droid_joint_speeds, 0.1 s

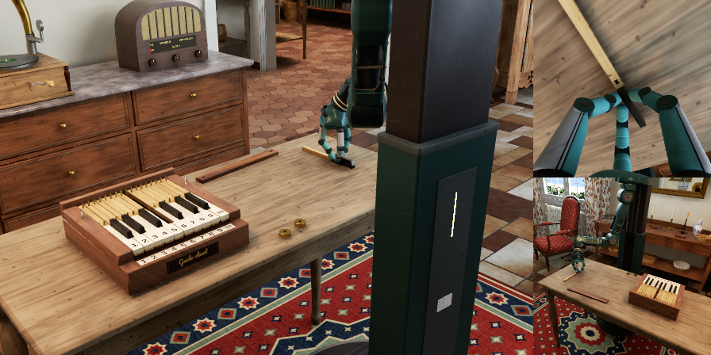R joints 41 9 89 39 -87 106, 403 -190 28, 0 0 -100, -82 -57 0, 12, tips 0 -9 153, 17 10 154, -13 7 152. Torso joints 716. Base. Camera -841 900 680, 76 -51 -40, -57 -82 -3

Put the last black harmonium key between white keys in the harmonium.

[0.00, 0.00, 0.11, 0.00, -0.09, 0.06, 1.00, 0.000, 0.000, 0.000, 0.000, 0.000, 0.000, 0.000, 0.000, 0.000, 0.000, 0.000, 0.000, 0.00]
